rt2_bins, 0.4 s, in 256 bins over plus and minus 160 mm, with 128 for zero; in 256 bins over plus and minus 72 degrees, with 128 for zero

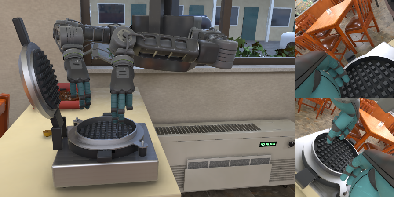R 661 14 997, 0 1 -100, 67 74 1, 43, tips 15 18 124, 23 76 126, 6 75 125, -10 40 66. L 697 171 994, 1 0 -100, -83 -56 -1, 42, tips 15 -18 125, 24 -75 125, 7 -75 125, -10 -40 66. Base. Camera 1284 560 1261, -85 -43 -29, -46 89 2

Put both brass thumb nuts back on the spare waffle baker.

0 135 59 125 128 128 140 143 128 128 128 128 128 128 128 128 128 128 128 128 54 107 125 128 128 122 143 128 128 128 128 128 128 128 128 128 128 128 128 128 128 128
